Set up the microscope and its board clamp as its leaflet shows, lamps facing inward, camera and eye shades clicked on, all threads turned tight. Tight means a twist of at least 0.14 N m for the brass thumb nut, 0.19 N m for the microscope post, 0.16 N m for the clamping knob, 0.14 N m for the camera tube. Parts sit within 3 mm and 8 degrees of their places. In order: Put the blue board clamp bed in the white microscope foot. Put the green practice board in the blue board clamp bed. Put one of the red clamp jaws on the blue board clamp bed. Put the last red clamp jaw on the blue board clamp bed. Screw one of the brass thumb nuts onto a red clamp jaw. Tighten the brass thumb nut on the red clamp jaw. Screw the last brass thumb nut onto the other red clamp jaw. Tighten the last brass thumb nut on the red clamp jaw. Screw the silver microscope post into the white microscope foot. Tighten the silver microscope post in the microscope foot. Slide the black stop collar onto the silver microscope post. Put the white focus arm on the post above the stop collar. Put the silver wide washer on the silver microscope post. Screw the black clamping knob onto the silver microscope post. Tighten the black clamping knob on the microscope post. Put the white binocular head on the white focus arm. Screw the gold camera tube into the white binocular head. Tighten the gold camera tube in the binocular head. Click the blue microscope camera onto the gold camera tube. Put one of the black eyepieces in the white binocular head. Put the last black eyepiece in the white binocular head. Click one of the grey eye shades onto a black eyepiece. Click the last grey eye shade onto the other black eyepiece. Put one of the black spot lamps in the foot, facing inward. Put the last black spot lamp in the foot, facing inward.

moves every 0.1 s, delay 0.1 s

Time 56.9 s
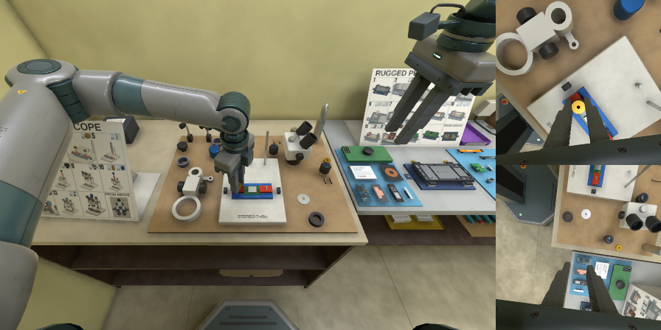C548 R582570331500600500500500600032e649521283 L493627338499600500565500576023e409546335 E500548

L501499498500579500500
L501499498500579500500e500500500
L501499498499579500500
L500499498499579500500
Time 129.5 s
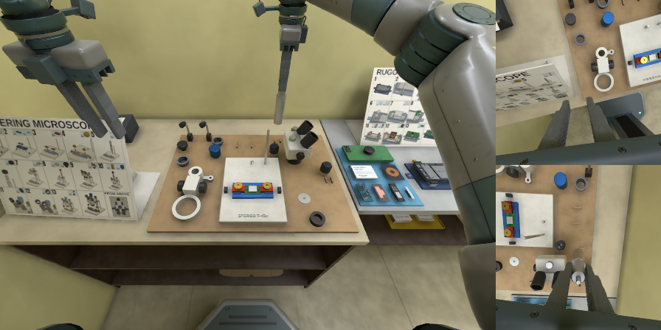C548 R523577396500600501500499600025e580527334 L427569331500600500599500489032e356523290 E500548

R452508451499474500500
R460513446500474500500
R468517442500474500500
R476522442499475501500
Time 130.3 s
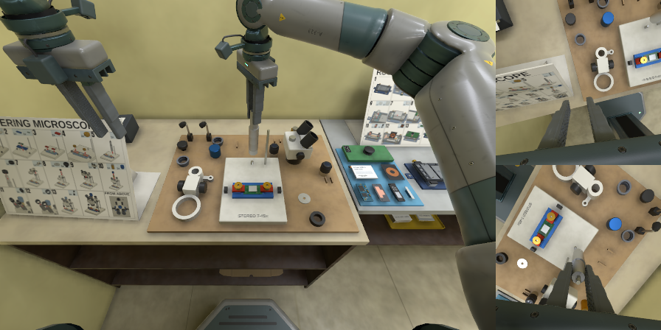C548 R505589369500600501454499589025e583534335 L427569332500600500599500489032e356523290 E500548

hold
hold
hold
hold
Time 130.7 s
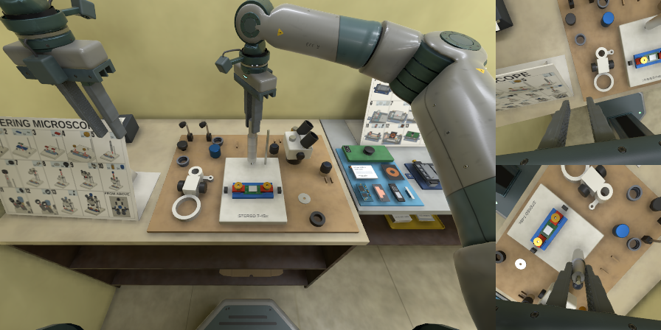C548 R505592367500600500450500587025e583536335 L427569331500600500599500489032e356523290 E500548

hold
R502499499
R501501499
R501503499
R501505499
R501505499
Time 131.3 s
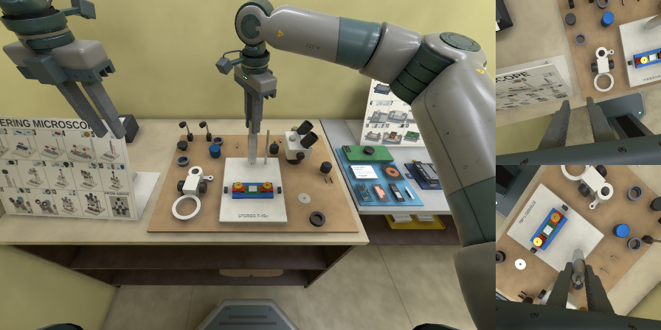C548 R505594367500600500450500587025e583537335 L427569331500600500599500489032e356523290 E500548

R501506499
R501506498
R501506498
R501506498
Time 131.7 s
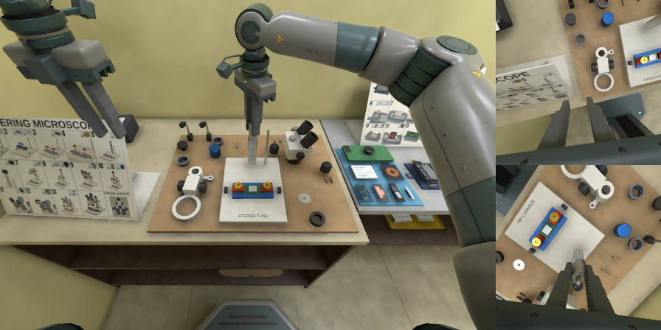C548 R505596367500600500450500587025e583538336 L427569331500600500599500489032e356523290 E500548

R501505499
hold
hold
hold
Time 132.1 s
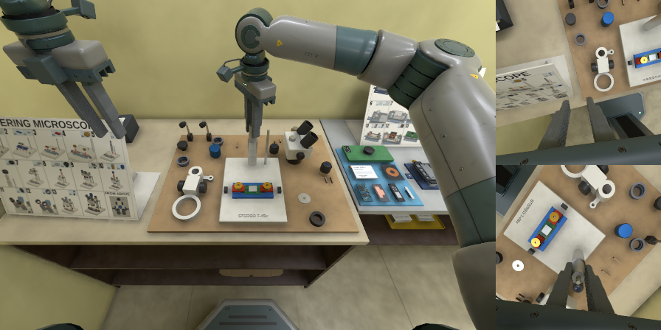C548 R505597368500600500450500587025e584539336 L427569332500600500599500489032e356523291 E500548

R501500499500523500500
R501499499500546500500
R501499499500566500500e499493499
R501499499500574500500
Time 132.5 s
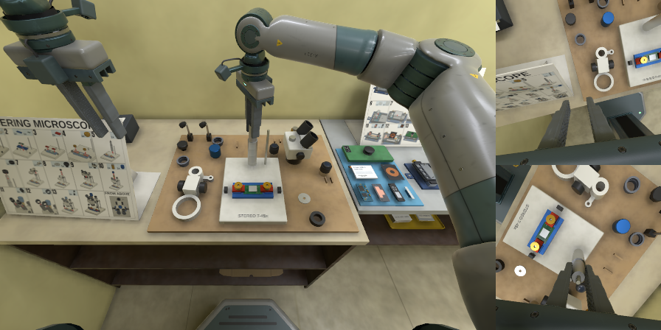C548 R505597368500600500475500597025e583538336 L427569332500600500599500489032e356523290 E500548

R501499499500576500500
R501499499500577501500
R501499499500577501500
R501499499500578501500
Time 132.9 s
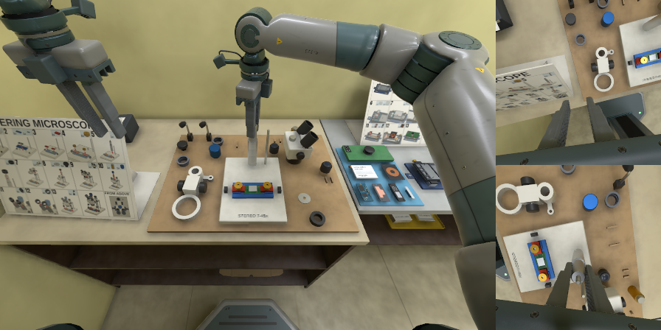C548 R505597368500600500562500579025e583535335 L427569332500600500599500489032e356523290 E500548

R501499499500578501500
R501499498500578501500e501490498
R501499498500577500500
R501499498500577500500
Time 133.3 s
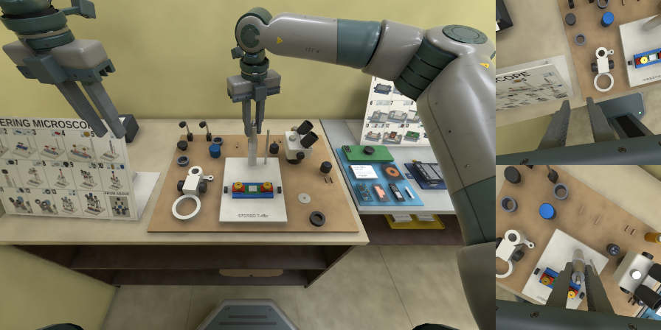C548 R505597368500600500600500507025e584532335 L427569332500600500599500489032e356523290 E500548

R501499498500577500500
R501499498500578500500
R501499498500578500500
R501499498500578500500
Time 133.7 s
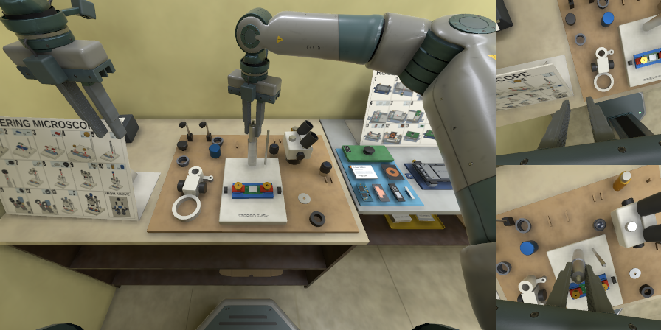C548 R505597367500600500572500431025e584529334 L427569331500600500599500489032e356523290 E500548

R501499498500577500500
R500499498500573500500
R500499498500554500500
R500499498500532500500
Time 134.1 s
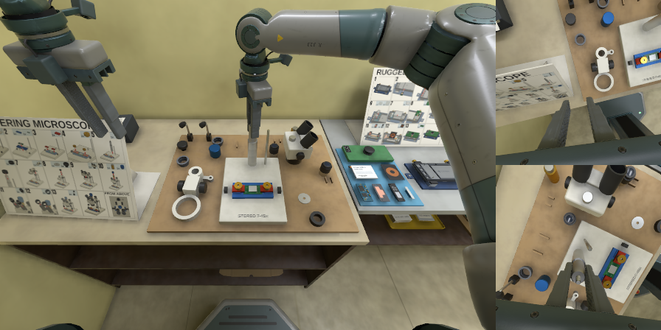C548 R505597367500600500503500400025e583526333 L427569332500600500599500489032e356523290 E500548

hold
hold
hold
hold
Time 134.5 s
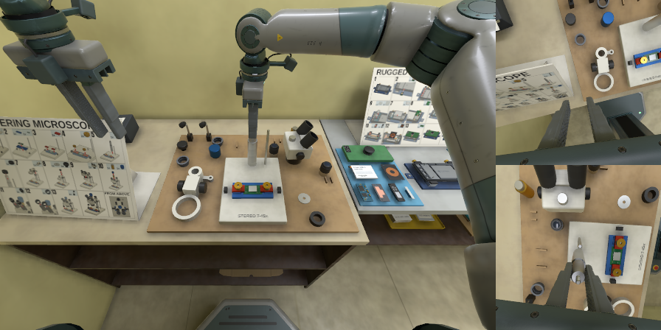C548 R505597367500600500490500400025e583525333 L427569332500600500599500489032e356523290 E500548

R501498499500500500500
hold
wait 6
R501498499500500500510
R500499499500500500507
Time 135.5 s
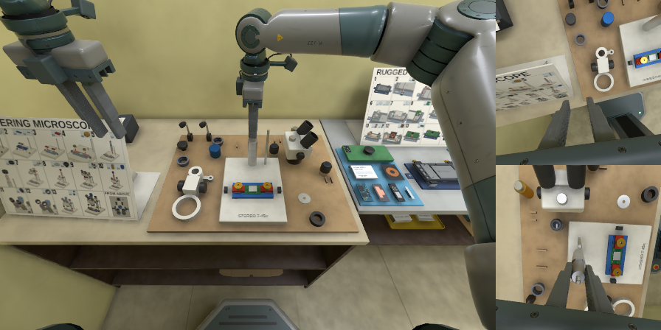C548 R505597367500600500490500400030e583525333 L427569332500600500599500489032e356523290 E500548

R500500499500496500500
R500501499500478500500
R501500499500456500500
R501500498500439500500
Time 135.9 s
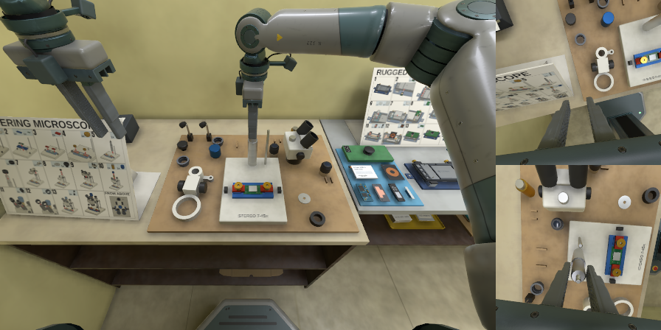C548 R505597367500600500508500400032e583527333 L427569332500600500599500489032e356523290 E500548

R501499498500431500500
R501500499500428500500
R501499499500427500500
R501499499500427501500
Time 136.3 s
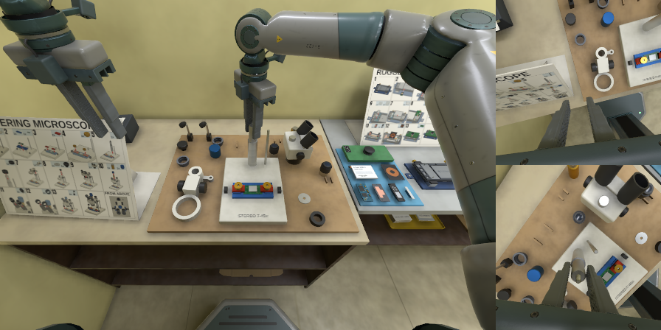C548 R505597367500600500574500433032e583530334 L427569332500600500599500489032e356523290 E500548

R501499499500427501500
R501499499501427501500
R501499499501427500500
R501500499501427500500
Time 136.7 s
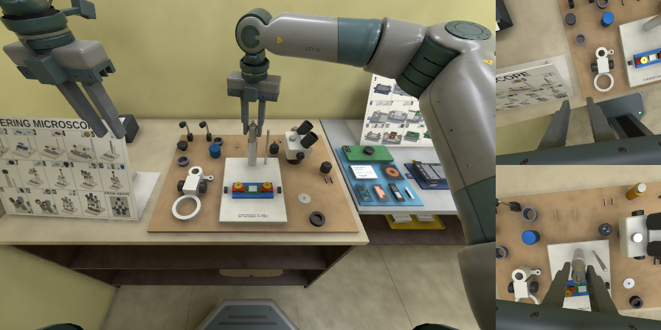C548 R505597367500600500600500505032e584534335 L427569332500600500599500489032e356523290 E500548

R501499499500427500500
R501499499500426500500e500507501
R501499499500426500500
R501499499500426500500
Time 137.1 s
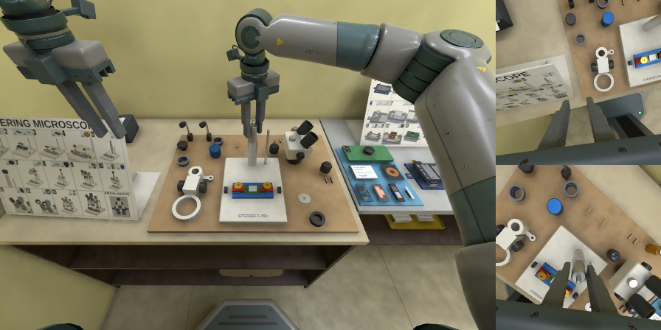C548 R505597367500600500574500568032e584536335 L427569332500600500599500489032e356523290 E500548

R501500499500427500500
R501499499500427500500
R501499499500427500500
R501499499500427500500
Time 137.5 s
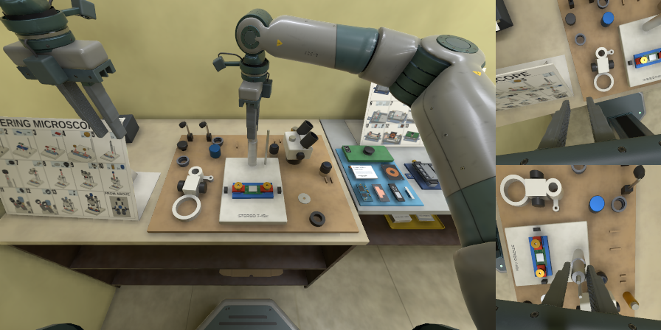C548 R505597367500600500504500600032e584538336 L427569332500600500599500489032e356523290 E500548

R501499498500427500500
R501499499500427501500
R501499499500427500500
R501499499500427500500
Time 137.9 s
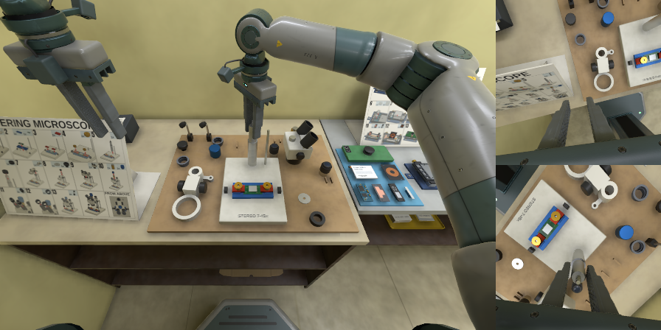C548 R505597367500600500432500573032e584541336 L427569332500600500599500489032e356523290 E500548

R501499499501426500500
R501499499500426500500
R501500499500426500500e500503500
R501500499500427500500
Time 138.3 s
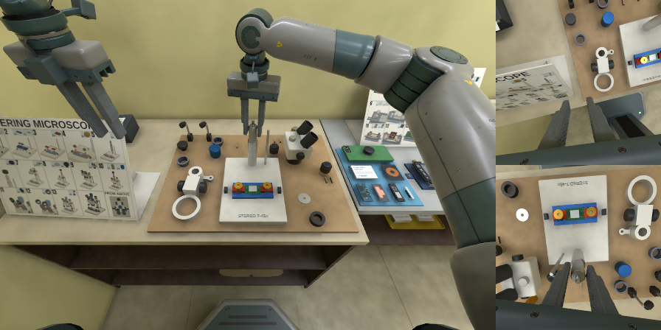C548 R505597367500600500400500503032e583542336 L427569332500600500599500489032e356523290 E500548

R501499499500427500500
R501499498500427500500
R501499498500430500500
R501499499501449500500
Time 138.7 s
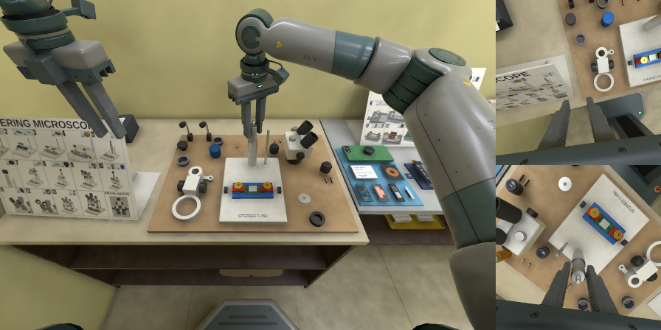C548 R505597367500600499428500431032e583543336 L427569332500600500599500489032e356523290 E500548

R501499499501470500500
hold
R501499499
hold
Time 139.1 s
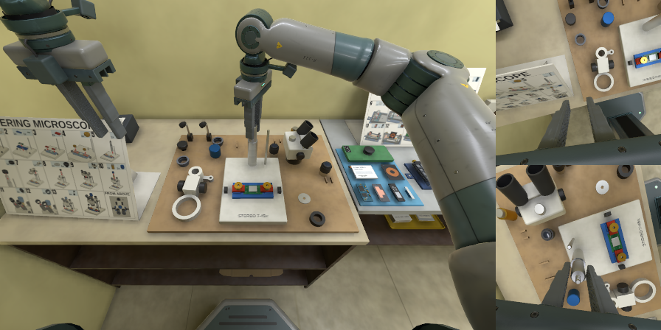C548 R505597367500600500456500410032e583543336 L427569332500600500599500489032e356523290 E500548

hold
R501499499500500500482
hold
hold
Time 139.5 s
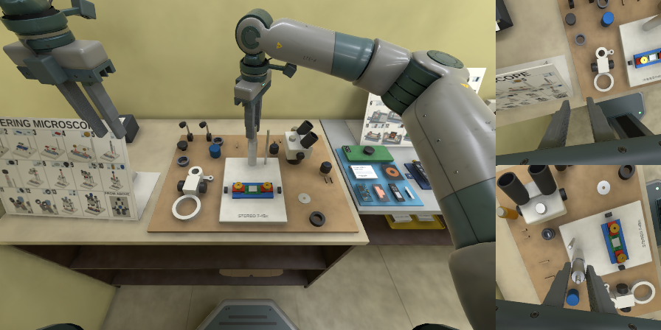C548 R505597367500600500456500410025e583543336 L427569332500600500599500489032e356523290 E500548

hold
R501499499500504500500
R501499499500524500500
R501499499500547500500
R501499499500565500500
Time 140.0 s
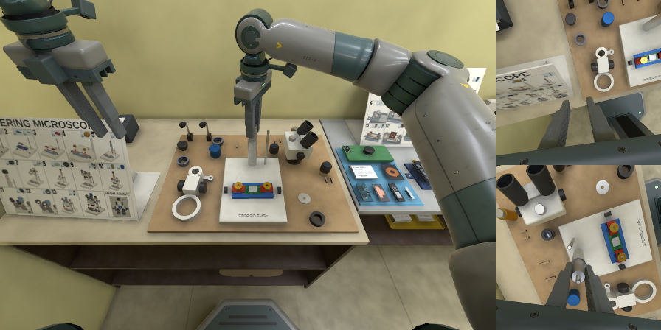C548 R505597367500600500446500416025e583543336 L427569332500600500599500489032e356523290 E500548

R501499499500574500500
R501499499500577500500
R501499499500579500500
R501499498500579500500e501495499
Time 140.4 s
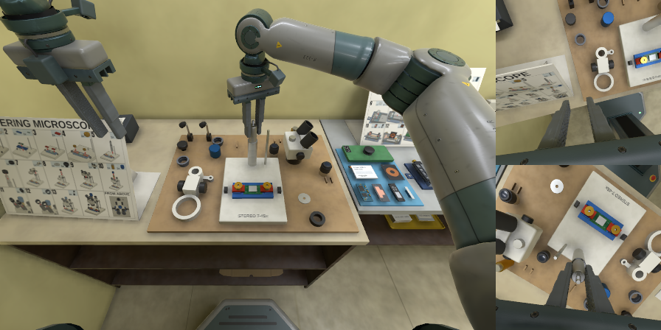C548 R505597367500600500403500477025e583542336 L427569332500600500599500489032e356523290 E500548

R501499498500579500500
R501499498500579500500
R501499499500579500500
R501499499500579500500
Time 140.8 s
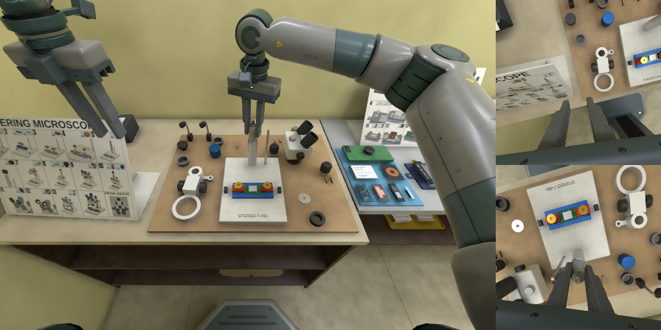C548 R505597367500600500419500558025e583540336 L427569332500600500599500489032e356523290 E500548

R501499499500579500500
R501499499500579500500e500493499
R501499499500579500500
R501499499500579500500
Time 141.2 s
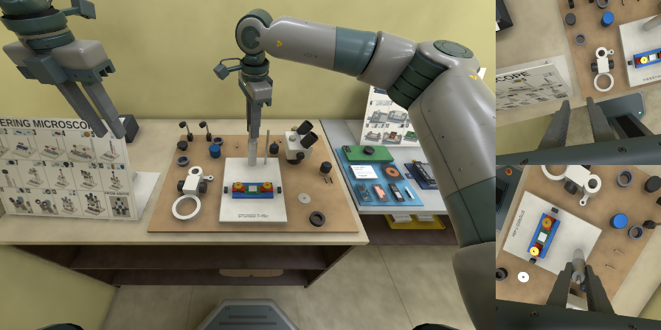C548 R505597367500600500501500600025e584538336 L427569332500600500599500489032e356523290 E500548

R501499499500579500500
R501499499500579500500
R501499499500579500500
R501499499500579500500
